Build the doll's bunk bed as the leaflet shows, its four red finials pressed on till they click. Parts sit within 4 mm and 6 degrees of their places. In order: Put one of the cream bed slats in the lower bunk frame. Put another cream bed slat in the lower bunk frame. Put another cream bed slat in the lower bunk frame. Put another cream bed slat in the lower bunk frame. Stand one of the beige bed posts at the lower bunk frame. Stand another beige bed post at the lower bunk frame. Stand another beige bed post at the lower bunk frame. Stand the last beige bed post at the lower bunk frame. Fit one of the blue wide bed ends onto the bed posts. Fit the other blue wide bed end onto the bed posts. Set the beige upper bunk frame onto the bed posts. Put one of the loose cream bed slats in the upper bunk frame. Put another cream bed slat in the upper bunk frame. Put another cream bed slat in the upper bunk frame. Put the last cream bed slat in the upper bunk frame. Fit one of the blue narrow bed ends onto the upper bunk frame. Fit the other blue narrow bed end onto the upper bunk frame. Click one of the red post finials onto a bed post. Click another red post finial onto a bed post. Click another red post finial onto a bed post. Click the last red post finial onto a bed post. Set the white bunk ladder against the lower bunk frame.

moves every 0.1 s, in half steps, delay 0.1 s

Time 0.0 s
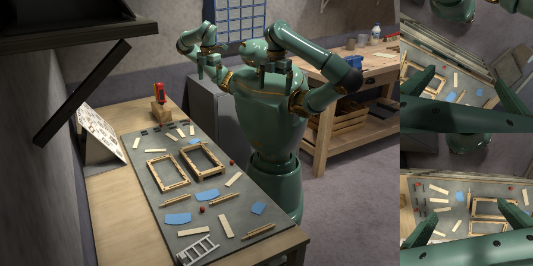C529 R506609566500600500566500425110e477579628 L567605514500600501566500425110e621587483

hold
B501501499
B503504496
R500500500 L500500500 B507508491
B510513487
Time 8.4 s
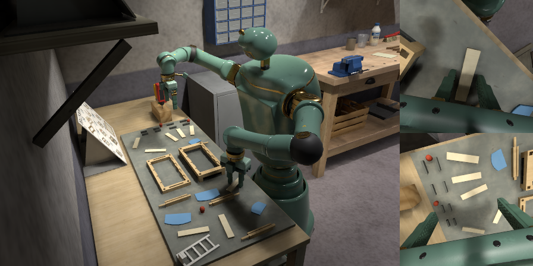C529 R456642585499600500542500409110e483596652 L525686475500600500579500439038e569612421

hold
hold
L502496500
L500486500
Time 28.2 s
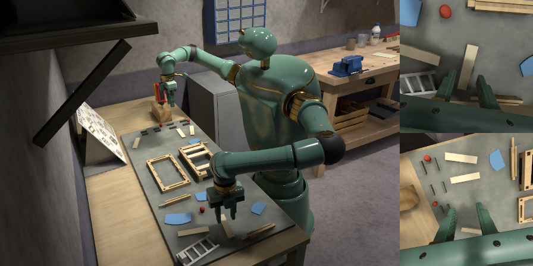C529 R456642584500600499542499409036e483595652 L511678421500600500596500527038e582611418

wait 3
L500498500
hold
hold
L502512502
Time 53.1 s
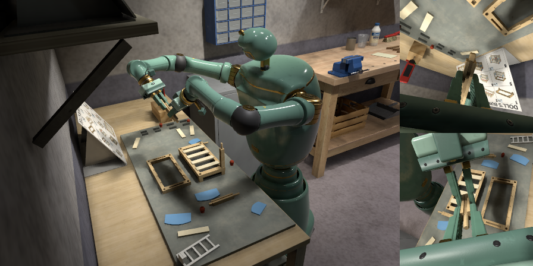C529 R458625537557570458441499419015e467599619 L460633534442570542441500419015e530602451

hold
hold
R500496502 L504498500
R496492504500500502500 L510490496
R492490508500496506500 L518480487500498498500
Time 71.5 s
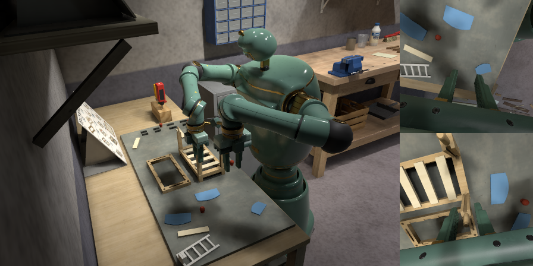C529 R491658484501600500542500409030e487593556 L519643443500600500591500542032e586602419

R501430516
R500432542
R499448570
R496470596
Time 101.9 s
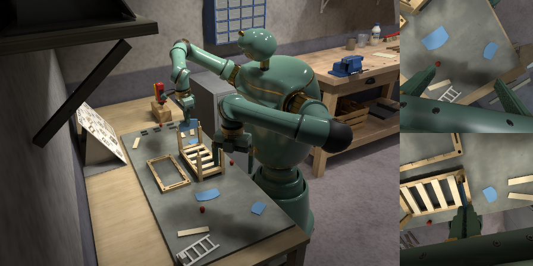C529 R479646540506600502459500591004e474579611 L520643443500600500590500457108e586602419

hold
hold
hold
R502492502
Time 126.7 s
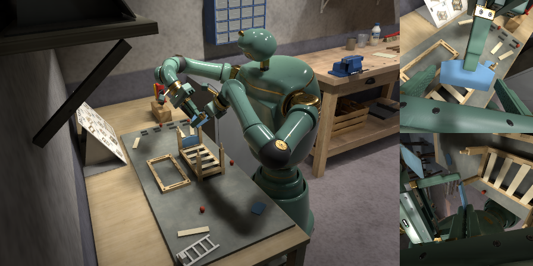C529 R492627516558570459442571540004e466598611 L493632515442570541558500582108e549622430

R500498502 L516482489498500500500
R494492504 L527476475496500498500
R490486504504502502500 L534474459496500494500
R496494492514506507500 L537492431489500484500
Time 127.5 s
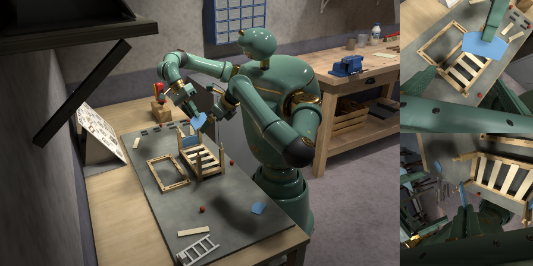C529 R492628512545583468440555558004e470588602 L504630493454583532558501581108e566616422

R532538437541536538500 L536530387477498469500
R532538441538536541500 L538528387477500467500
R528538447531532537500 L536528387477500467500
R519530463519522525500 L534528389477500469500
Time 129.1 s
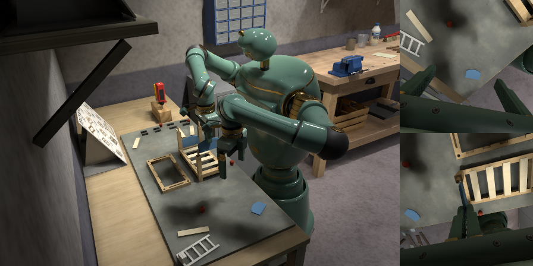C529 R502643490502600501459500591004e492576561 L519643443500600500558500581108e584607418

hold
hold
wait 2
R500500500
R500504500
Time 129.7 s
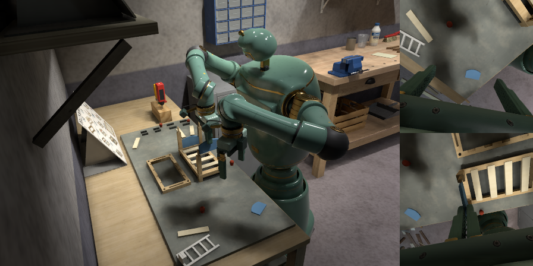C529 R502644490504600502459500591004e493577560 L519643443500600500558500581108e584607418

R500508500
R500508500
R500508500500502500500
R500508500
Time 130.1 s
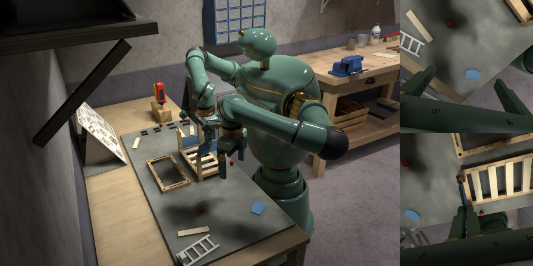C529 R502645489504600502459500591004e492578560 L519643443500600500558500581108e584607418

R500508502
R502504502
hold
hold
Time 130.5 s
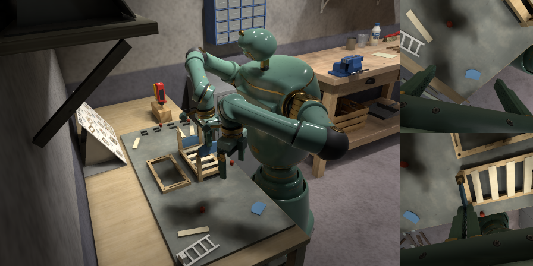C529 R502647489504600502460500591004e492579560 L519643443500600500558500581108e584607418

R504506502496498504500
R506516504494498508500
R506528504
R504542502
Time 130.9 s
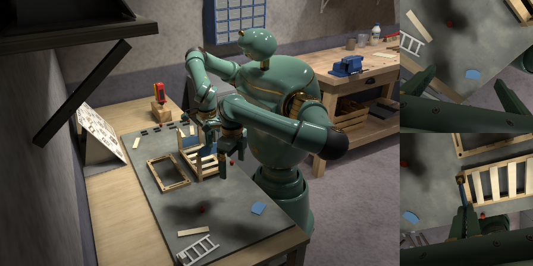C529 R502649490501600500459501591004e492578560 L519643443500600500558500581108e584607418

R502552500500500502500
R500554500
R500550500
R502542500
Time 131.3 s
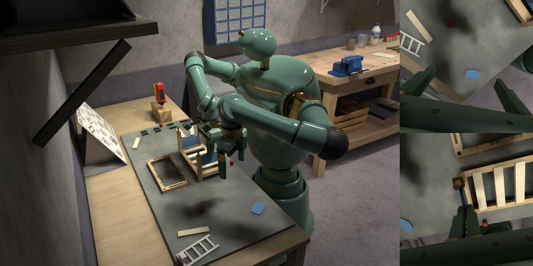C529 R503660490499600500459500591004e490583558 L519643443500600500558500581108e584607418

R502528500
R500516502
R500510502
R502506500
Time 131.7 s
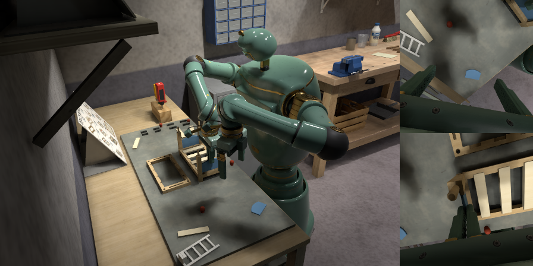C529 R503667490499600500459500591004e489587557 L519643443500600500558500581108e584607418

R502502500
hold
hold
R502500500500500500526
hold
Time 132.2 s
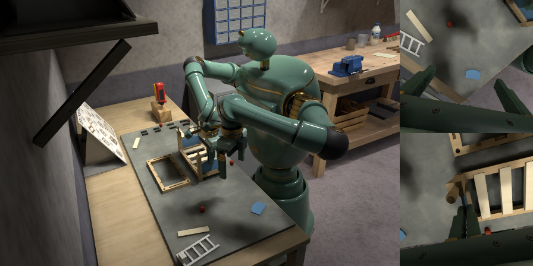C529 R503668490499600499459500591004e489587557 L519643443500600500558500581108e584607418

hold
hold
R500488502
R500470500
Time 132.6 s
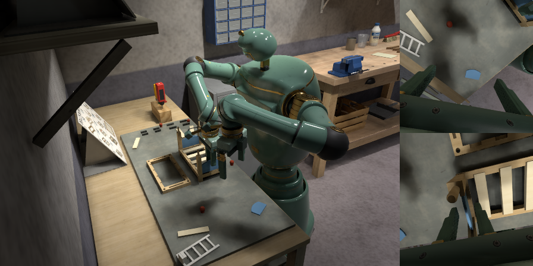C529 R503668489499600500459500591030e489587557 L519643443500600500558500581108e584607418

R498446500
R496422502500502500500
R482416509500516500500
R459426522500536500500
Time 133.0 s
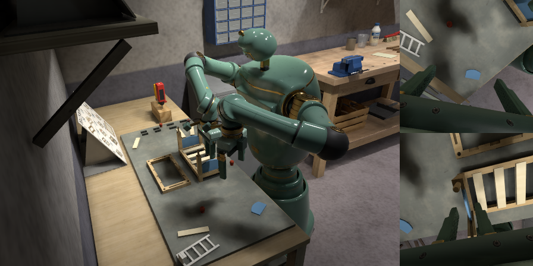C529 R502657490499600499459500591030e490582559 L519643443500600500558500581108e584607418

R431446533500558498500
R409468541500576498500
R406498544500584498500
R417532539500584500500
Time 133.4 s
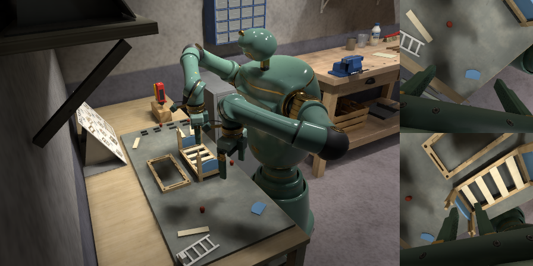C529 R488644496500600499500501600030e487576568 L519643443500600500558500581108e584607418

R435564530500586500500e475524515
R451590522502586500500
R461604517502582500500
R467604517500578500500
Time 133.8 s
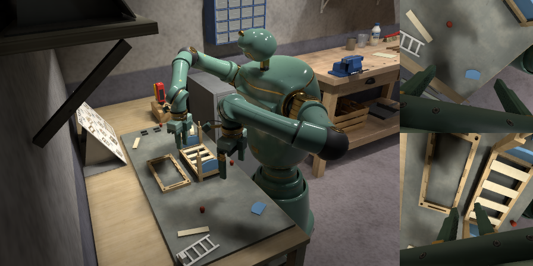C529 R473657502500600500561500579030e481581572 L519643443500600500558500581108e584607418

R477586515498562500500
R486556509500536502500
R494530502500516502500
R500510500
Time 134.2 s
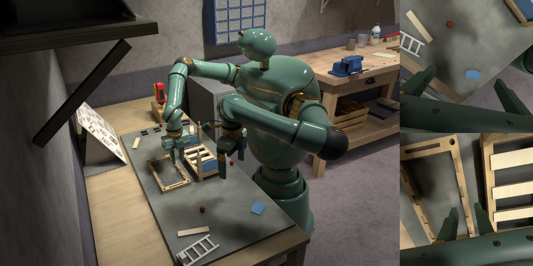C529 R467676505500600500589500545030e477591571 L519643443500600500558500581108e584607418

hold
R500498502500500500500
hold
R502506500
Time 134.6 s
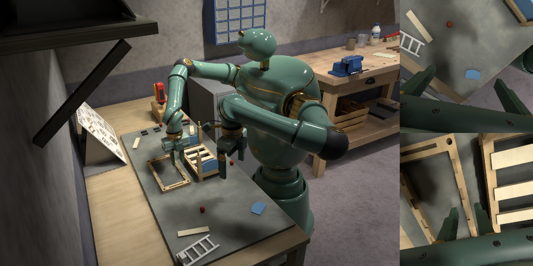C529 R467677505500600500590500543030e477592571 L519643443500600500558500581108e584607418

R502520502
R502530502500502500500
R502530502
R500524500
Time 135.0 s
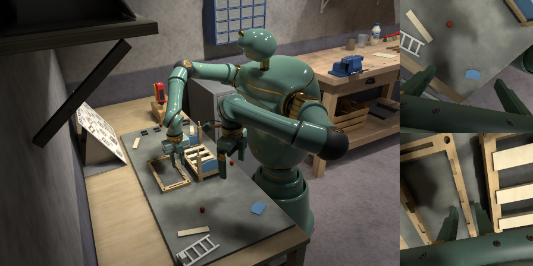C529 R467681505500600500591500542030e476594570 L519643443500600500558500581108e584607418

R502516500
R502508500
hold
hold
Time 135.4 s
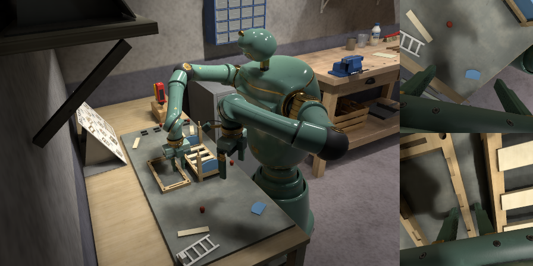C529 R467686505500600500591500542030e476597569 L519643443500600500558500581108e584607418

hold
R500498502500500500470
hold
hold
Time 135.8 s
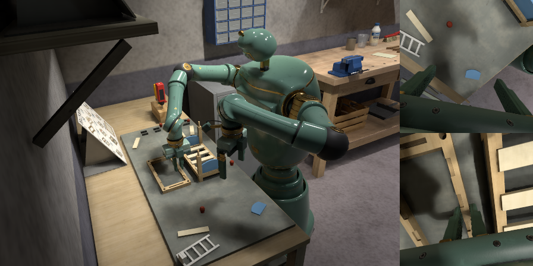C529 R467685505500600500591500542013e476597569 L519643443500600500558500581108e584607418

hold
R502492500
R502480500
R502458500
R502432502
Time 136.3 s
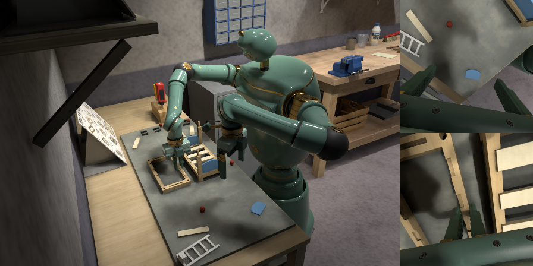C529 R467684505500600500591500542013e476596570 L519643443500600500558500581108e584607418

R504410504
R506394504
R510386506
R514386507500500500500
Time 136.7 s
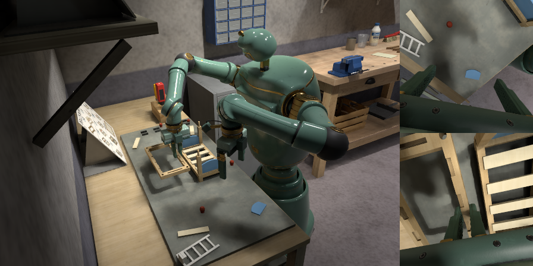C529 R468665506500600500591500542013e479585573 L519643443500600500558500581108e584607418

R529402513
R553430522
R579460533
R598482540e521456537
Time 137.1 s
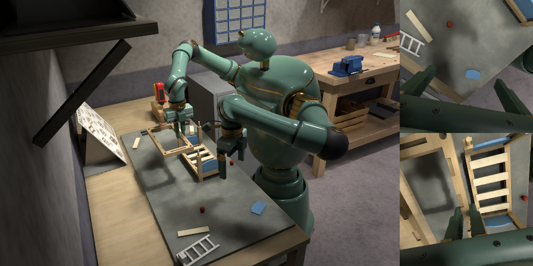C529 R475645509500600500591500542013e484572579 L519643443500600500558500581108e584607418

R606496544500500498500e521462533
R602504540
R579508531 L500498500
R549510520
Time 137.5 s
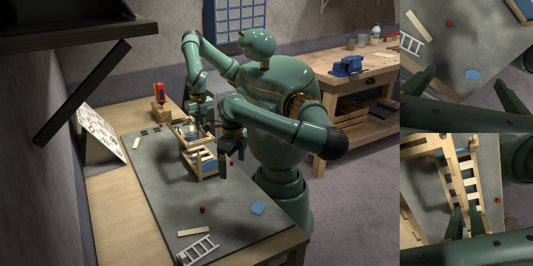C529 R496643518500600500591501542013e488564586 L519643443500600500558500581108e584607418

R524508511
hold
hold
R500500500
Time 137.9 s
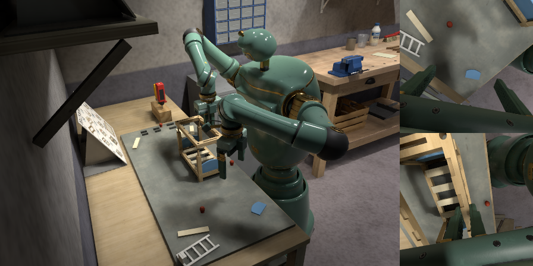C529 R503645521500600500591500542013e489563587 L519643443500600500558500581108e584607418

hold
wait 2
R502502500
R502506500500500502500
R502510500
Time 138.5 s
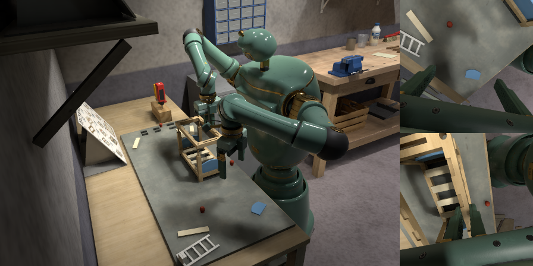C529 R503646521500600500591500542013e489563587 L519643443500600500558500581108e584607418

R502508500500502502500
R500508500
R500508500
R502510502
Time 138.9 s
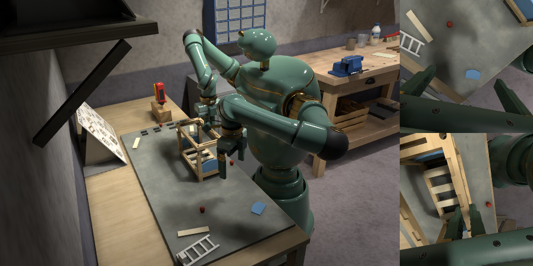C529 R503648520499600500591501541013e489564586 L519643443500600500558500581108e584607418

R502510502
R502508500
R502508500
R500510500
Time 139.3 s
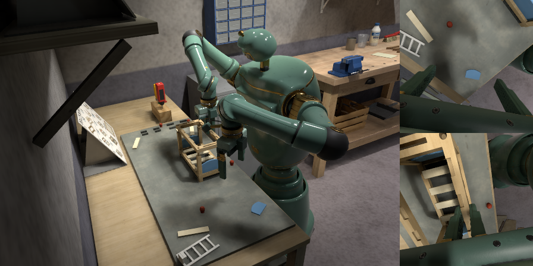C529 R503650520499600500591501541013e488565585 L519643443500600500558500581108e584607418

R500510502
R500510502
R500508500
R502508500
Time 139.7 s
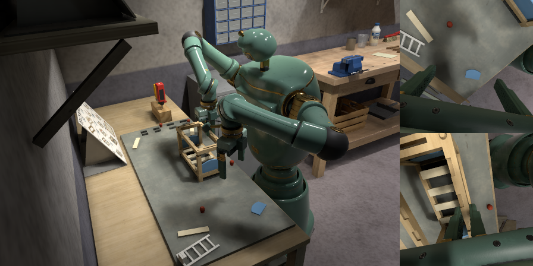C529 R503653521499600500591501541013e488566584 L519643443500600500558500581108e584607418

R502510500
R500510502
R500508502
hold
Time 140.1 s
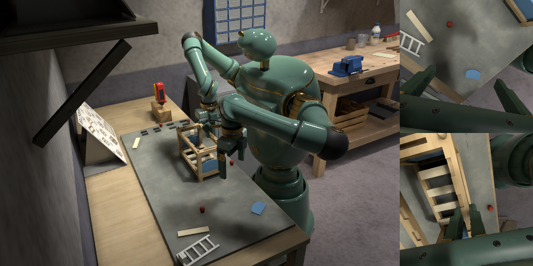C529 R503654521499600500591501541013e487566583 L519643443500600500558500581108e584607418

hold
R500500500
hold
hold
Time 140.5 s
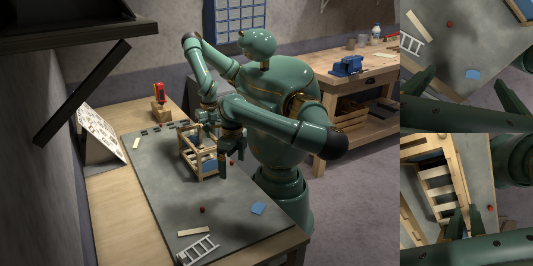C529 R503654521499600500591501541013e487566583 L519643443500600500558500581108e584607418

hold
hold
R500498500
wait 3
R502500502500500500515 L502498502500500500460
L502500502500500500460
L500500500500500500460
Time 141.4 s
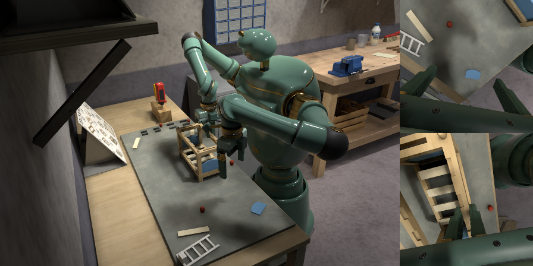C529 R503654521499600500591501541015e487566583 L519643443500600500558500581090e584607418

R500498500 L500500500500500500470
hold
hold
L500500498
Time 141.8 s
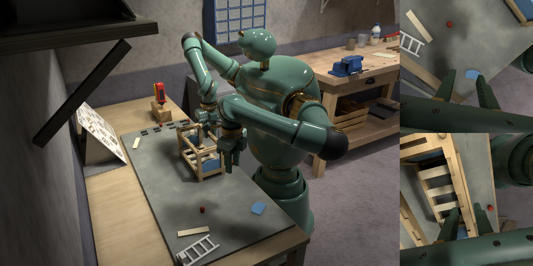C529 R503654520499600500591500541028e487566583 L519643443500600500558500581038e584607418

R502488502 L488510490500492500500
R498474504 L473524481500482500500
R485462521 L455542468500470500500
R470458543 L438556454500460502500
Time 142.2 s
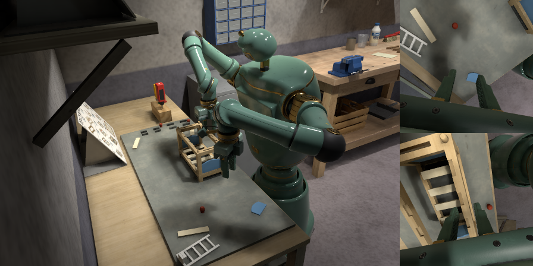C529 R502651521499600500591501541028e488565585 L515647440500600500550500587038e582608419

R450464568 L430564449500454502500
R435472586e480506605 L428566447498452502500
R428482597e470526617 L426568445498452500500
R428490601e470544615 L428568447500454500500
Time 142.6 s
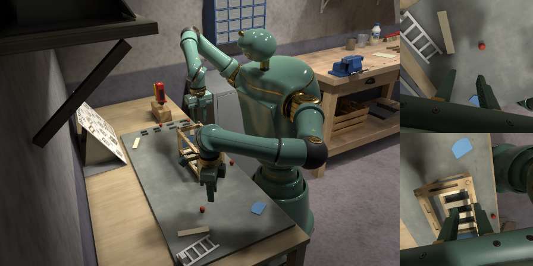C529 R490643537499600499591501541028e485564603 L499662428501600500517500599038e572615420

R428496601e476554613 L434566448498456502500
R430500601e486560609 L442562456498462502500
R428500601e496562604 L461546471498474502500
R428502601e506560596 L479530485498486502500
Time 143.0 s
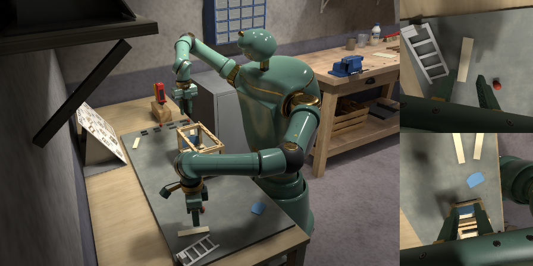C529 R474642559500600499591501541028e480575629 L486676418501600501487499599038e558622425

R430502601e513554582 L492512494
R433500595e515554570
R447500576502500500500
R464502551
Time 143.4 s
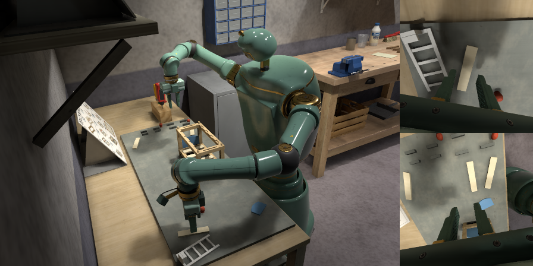C529 R459642580500600499591501541028e483588648 L484678416500600500483500599038e555624427

R481500527
hold
hold
hold
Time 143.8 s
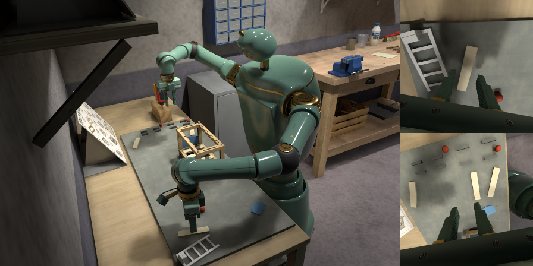C529 R455642584500600499591500541028e485591652 L484678416500600500483500599038e555624427

hold
L502498500
hold
L502496500
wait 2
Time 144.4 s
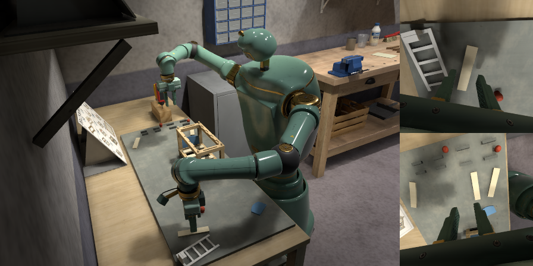C529 R455642584500600499591500541028e485591652 L484678416500600500483500599038e555624427

hold
L502514500500498500500
L502528500
L500534502
L500530502
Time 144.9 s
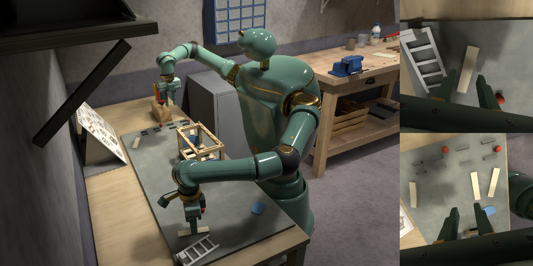C529 R456642584500600499591500541028e485591652 L484681416500600500482500598038e556626427

L500520500
L500512500
hold
hold
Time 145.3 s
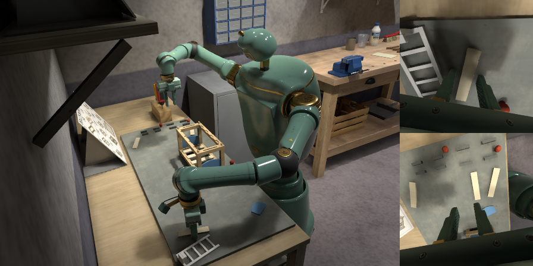C529 R455642584500600499591500541028e485591652 L484686416500600500482500598038e555628428

hold
L502498500500500500462
hold
hold
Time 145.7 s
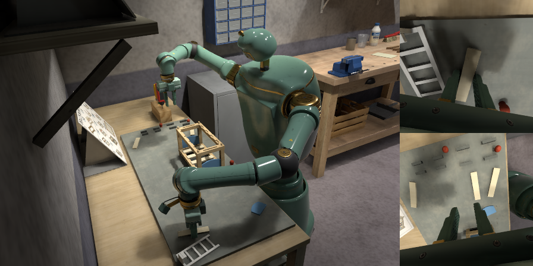C529 R455642584500600499591500541028e485591652 L484687416500600500482500598021e555628427

hold
L500492500
L500480502
L502458510
L507434522500498500500
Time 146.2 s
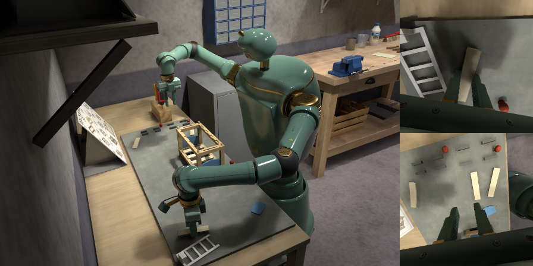C529 R455642584500600500591500541028e485591652 L484685416500600500482500598021e555627427

L509414540500494500500
L510402556500492500500
L512396564500492500500
L512396566502492498500
